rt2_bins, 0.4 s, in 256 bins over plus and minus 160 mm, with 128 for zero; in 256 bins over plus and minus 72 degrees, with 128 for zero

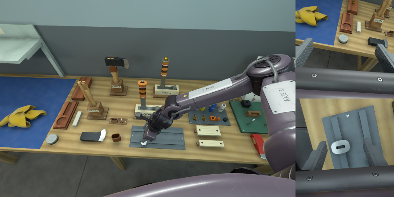R 414 -59 86, 17 38 -91, 91 -41 0, 63. L 265 542 304, 88 -24 -42, -22 -97 10, 110. Base. Head -13 52. Camera 127 -15 760, 60 -14 -79, -22 -97 0

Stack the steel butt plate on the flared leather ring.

0 117 130 111 128 128 143 109 128 128 128 128 128 128 0 128 128 128 128 128
